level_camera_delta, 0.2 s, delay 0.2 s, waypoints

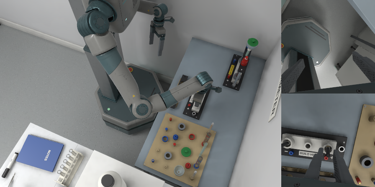R 238 1456 660, 1 100 0, -41 0 -91, 26. L 5 1472 1060, -13 92 -36, 38 -29 -88, 128. Base. Camera 2309, -5 89 45, 100 6 0

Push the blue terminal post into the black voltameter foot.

R500480500500501501500 L500500500500500500500 B500499500
